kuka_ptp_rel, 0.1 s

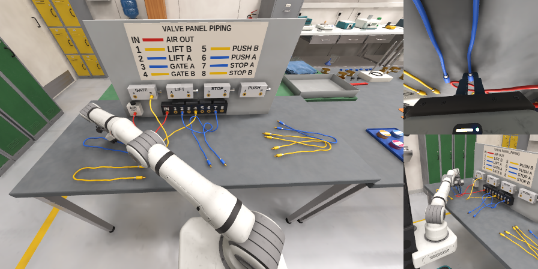R joints -51 71 29 -17 108 147, 526 473 19, -7 -52 -85, 99 -14 0, 12. Torso joints 405. Base. Head -3 46. Camera 4 145 597, 70 -4 -72, -6 -100 0

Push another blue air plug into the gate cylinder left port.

PTP_REL {A1 -0.84, A2 -1.99, A3 3.15, A4 -1.75, A5 -3.06, A6 -4.80}
GRIP(0.0)
